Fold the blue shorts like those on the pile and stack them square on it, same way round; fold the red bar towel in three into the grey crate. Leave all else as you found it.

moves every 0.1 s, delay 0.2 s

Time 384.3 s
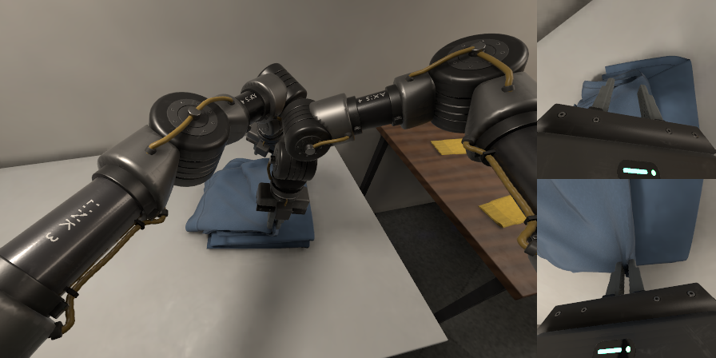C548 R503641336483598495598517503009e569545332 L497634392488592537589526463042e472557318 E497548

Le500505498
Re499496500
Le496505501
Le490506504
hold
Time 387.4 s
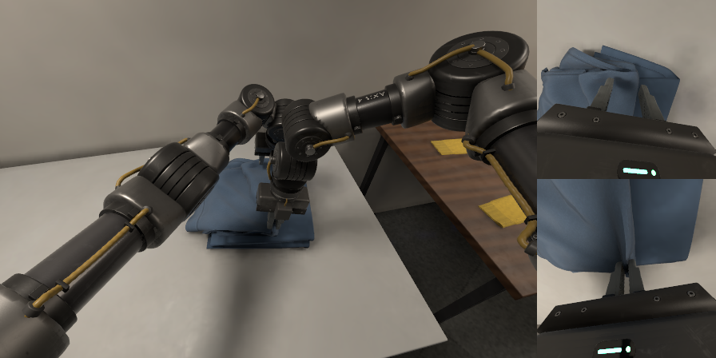C548 R503641336483598496598517503009e569544332 L502638388485593534599514506045e465579317 E497548

L502513499
L501508500
L500504499
L500501499
hold
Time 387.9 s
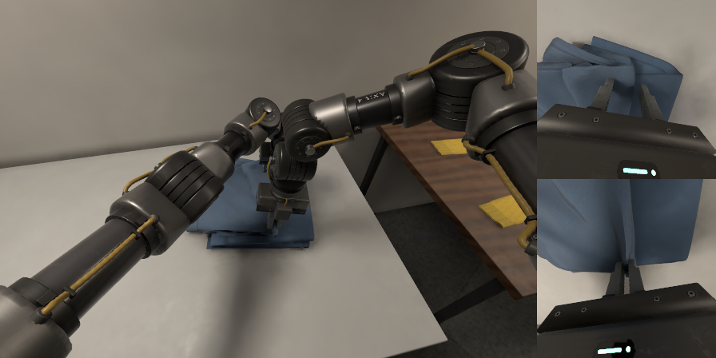C548 R503641336483598496598517503009e569544332 L503644387485593534599514506045e466581316 E497548

hold
L500500500
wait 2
L500500500e501496501
L500501500
hold
L500500500
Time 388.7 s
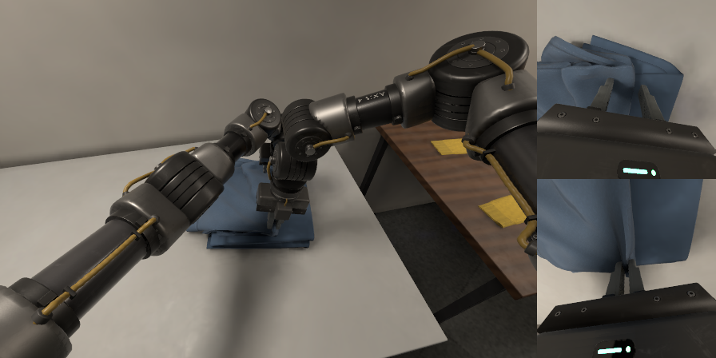C548 R503641336483598496598517503009e569544332 L504644387485593534599514506045e466581316 E497548

hold
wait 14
R500500500501500501500
R500500500503501502500 L500501500
R500500500505501503500 L500502500
R500500499506501505500 L500502500499500499500
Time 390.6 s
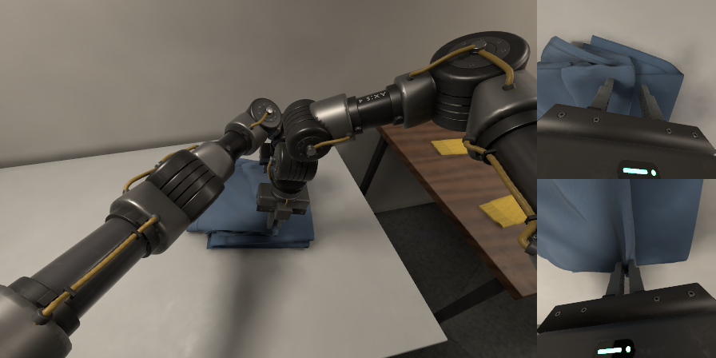C548 R503641336482598497598518503009e570544332 L504644387485593534599514506045e466581316 E497548

R500500499507501506500 L500502500
R500500500507501506500 L499502500499500499500
R500500500505500504500 L499502500499500499500
R500499500504500503500
hold
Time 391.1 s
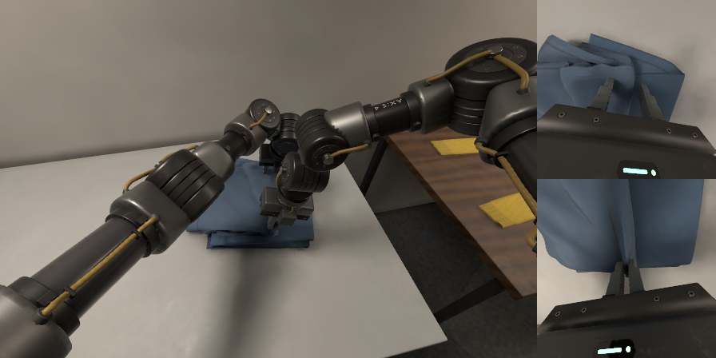C548 R503641336473596508596526504009e576546332 L503645387486593533599512505045e466581316 E497548

L500501500
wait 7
L500501500
L500502501
hold
hold
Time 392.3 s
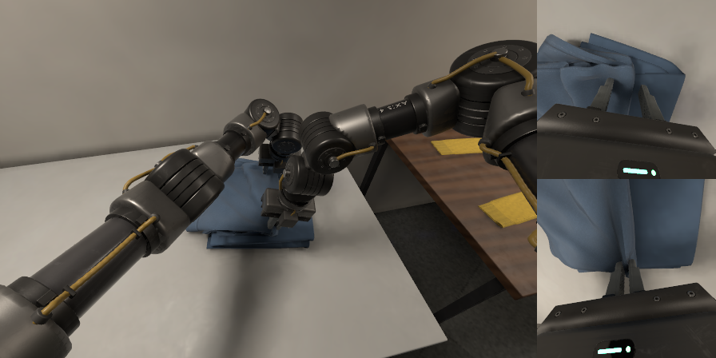C548 R503641336472596510596528505009e577546332 L503645387487594533599512506045e466581316 E497548

L499502500
hold
hold
L499502500500500500494
L498502500
L498502501499500499489
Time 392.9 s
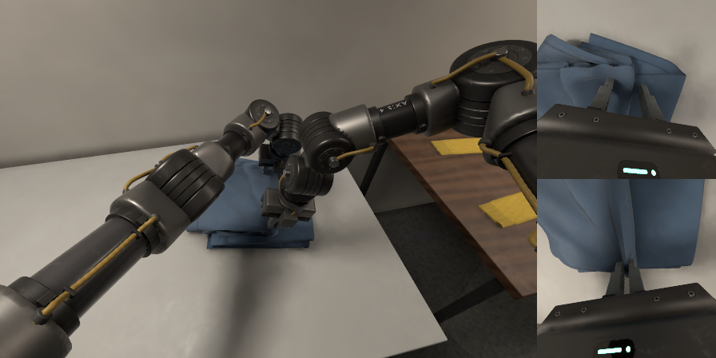C548 R503641336472595510596528505009e577546332 L503646387486593533599512506044e466581316 E497548

L497501501
L497501500500500500492
L497502500
L498503500500500500495
L497502501
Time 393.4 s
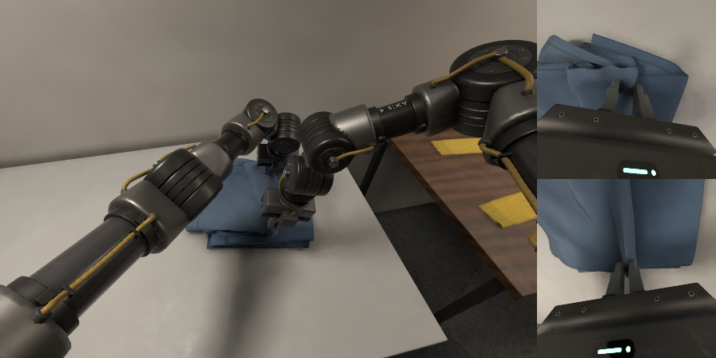C548 R503641336472596510596528505009e577546332 L502646387486594532599513506026e465581316 E497548

L497502500500500499492
L496502500
L496503500500500500494
L496503500
L495504500500500501494
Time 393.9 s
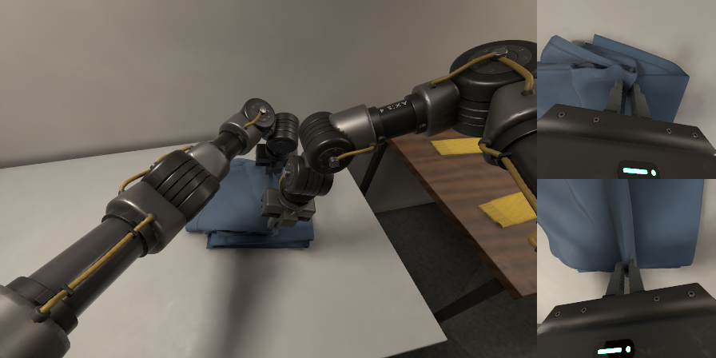C548 R503641336472595510596528505009e577546332 L501645387487594533599512506013e463582316 E497548

L495503500
L495504499499500500500
L495505499
L496505500
L497504499
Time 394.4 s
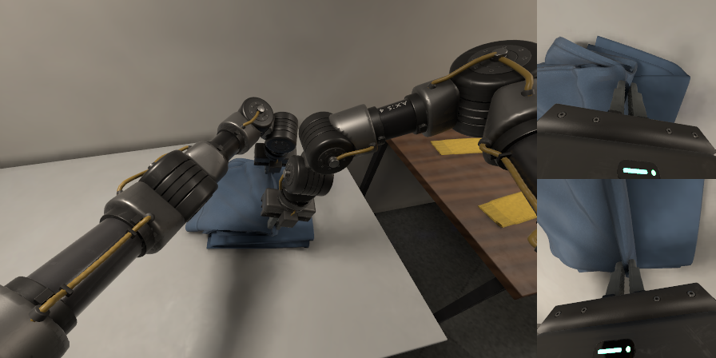C548 R503641336472595510596528505009e577546332 L500645387487594533599512506008e462582317 E497548

hold
hold
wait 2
R499499500 L498501500499500499500
R498498500499500500500 L497497500498500498500
R496494500498500499500 L497490501497501496500
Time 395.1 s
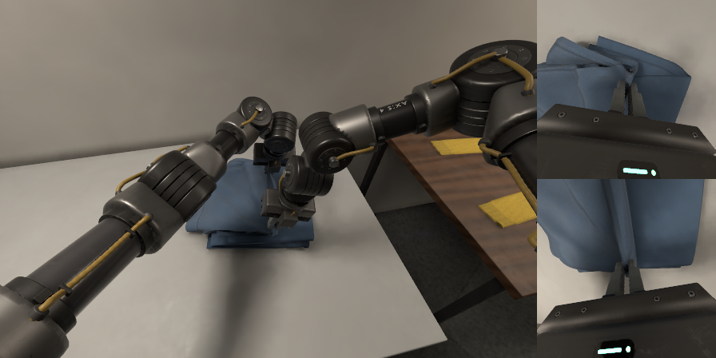C548 R503641336472595510596528505009e577546332 L500645387487594533599512506008e462582317 E497548

R495490501497500499500 L497483502497501495500
R494487500497499499500 L496478502497501495500
R494485500 L495477501497501495500
R493482500498500499500 L495477500498501495500
R493480500498500499500 L494477500498500495500
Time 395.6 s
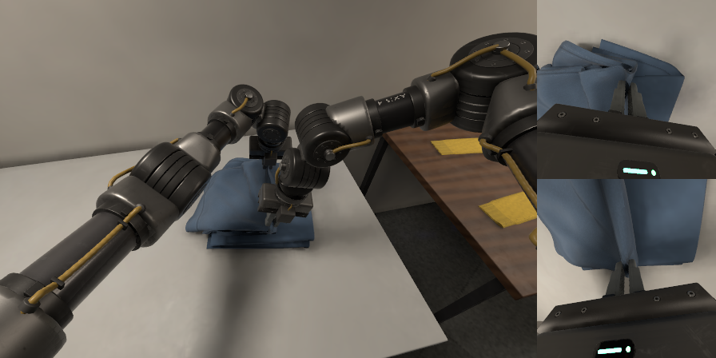C548 R501636336473596506596527505009e575542332 L498638387495596529600505504008e459577319 E497548

R492479499 L492478500498500496500
R492479499499500500500 L491480500499500497500
R494483499499500500500 L494485499499501498500
R497488500 L496489499
R498494500499500500500e498493499 L498495500500500499500
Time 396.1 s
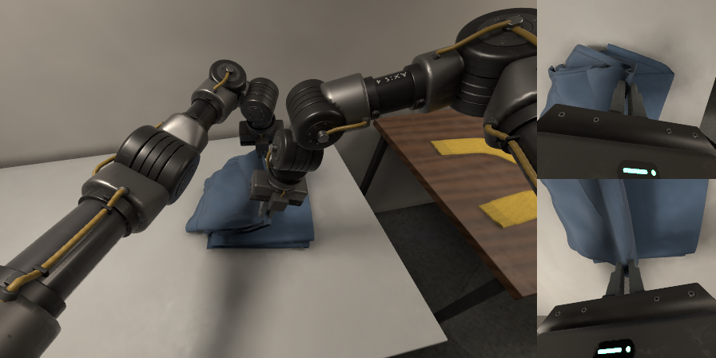C548 R497626336474596504596526504009e572535331 L495627387502597526600497503008e456571321 E497548

hold
R500500499 L500500500
hold
hold
hold
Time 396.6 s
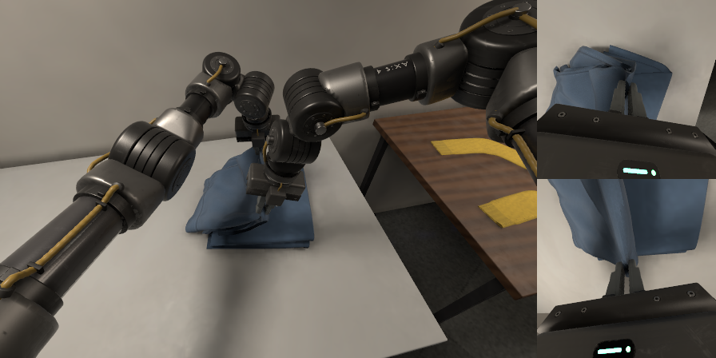C548 R496624336474596503596526504009e571534331 L494625387503597526600496503008e455571321 E497548

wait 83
R500501500 L501500500499500499500
R500503500500500501500 L501501500498500499500
R500504500 L502502500497501498500
R501504500500500501500
L501500499499500499500
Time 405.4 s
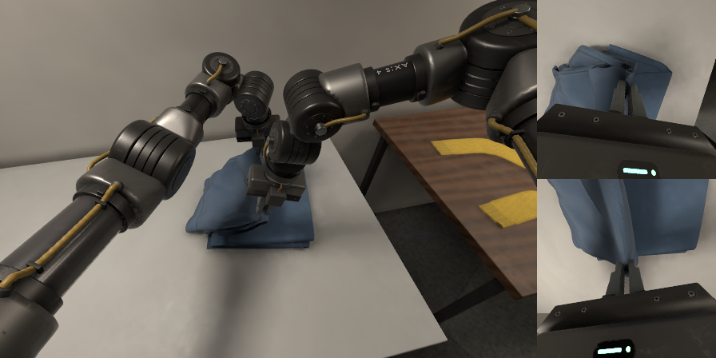C548 R496625336473596503596526504009e572534331 L494625387504597524600496503008e456570321 E497548

hold
hold
hold
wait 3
Le500490502
Le501485502
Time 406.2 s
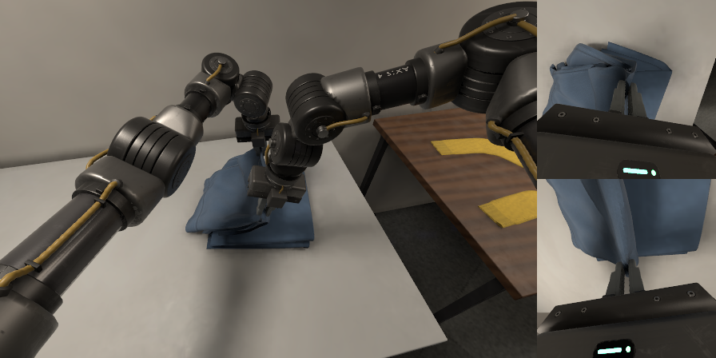C548 R496626336473596503596527504009e572536331 L494626387505597522600494503008e456569322 E497548

L500499501e502482503
Le503485502
L500499500e503486501
Le503487501
hold
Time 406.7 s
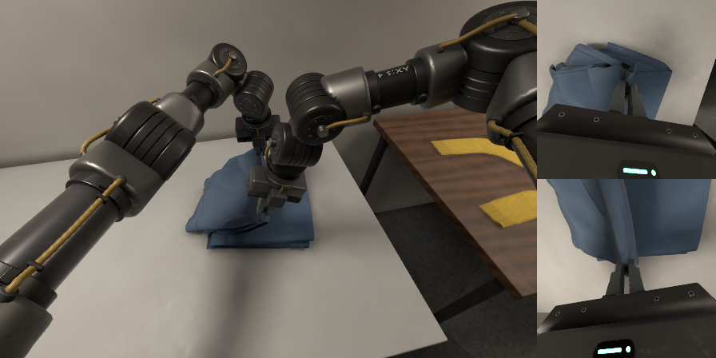C548 R496626336473596503596527504009e572535331 L495626387505597522600494503008e457562322 E497548

Le504490499
hold
Le502489501
hold
Le498490501
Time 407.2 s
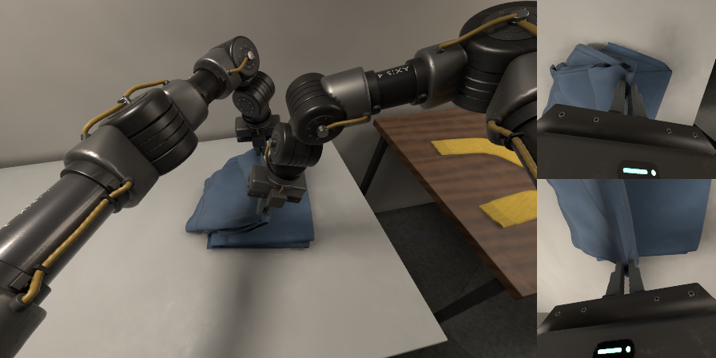C548 R496626336473596503596527504009e572535331 L494626387505597522600494503008e458557322 E497548

Le498490501
Le497487501
Le497489501
L500499500e497488501
Le497487501
